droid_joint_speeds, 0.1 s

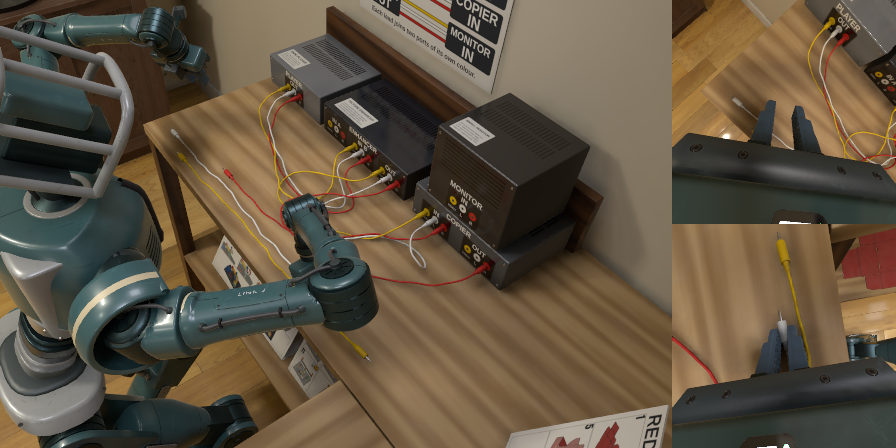R joints 111 35 -121 116 88 -95 163, 397 -237 15, 3 -50 -87, -100 -6 0, 10. L joints 133 71 -106 123 -96 100 -99, 415 354 204, 42 28 -86, 57 -82 0, 23. Torso joints 256. Base. Camera 1 -793 993, 39 55 -73, 83 -56 2

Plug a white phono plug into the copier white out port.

[0.00, 0.00, 0.00, 0.00, 0.00, 0.00, 0.00, 1.00, 0.00, 0.00, 0.00, 0.00, 0.00, 0.00, 0.00, 0.79, 0.000, 0.000, 0.000, 0.00]
